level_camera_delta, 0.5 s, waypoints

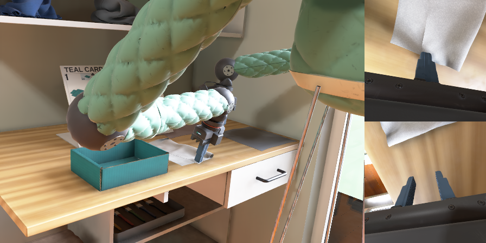R 148 336 1260, -10 99 -8, -66 -1 76, 41. L 85 406 1107, -22 96 17, 63 0 78, 0. Base. Camera 1221, 2 25 97, 100 -7 0

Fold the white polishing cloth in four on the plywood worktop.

R500500500 L504484506498502497530 B500500500
